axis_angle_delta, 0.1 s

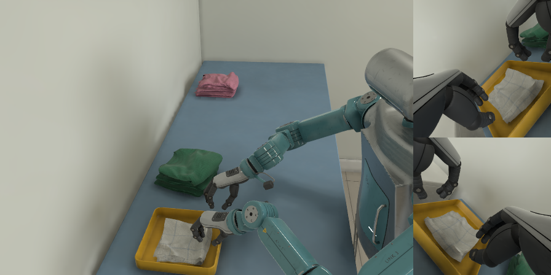R 582 -75 117, 27 7 -96, 96 3 28, 23, tips 15 28 124, 21 66 125, 4 66 125. L 613 68 117, 23 -16 -96, -89 36 -28, 24, tips 15 -27 124, 21 -66 125, 4 -66 125. Base. Camera 575 928 966, 3 -86 -52, -100 -1 -4

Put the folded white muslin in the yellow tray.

right position: -0.4 -0.2 0.8; rotation: 0.13 0.99 -0.01 0.8; gripper: 2.3; thumb: 0.0 -0.1 0.0; index: 0.0 0.0 0.0; middle: 0.0 0.0 0.0
left position: -0.5 0.4 0.9; rotation: 0.10 1.00 -0.01 0.8; gripper: 2.4; thumb: 0.0 0.0 0.0; index: 0.0 0.0 0.0; middle: 0.0 -0.1 0.0
base: 0.0 0.0 0.0
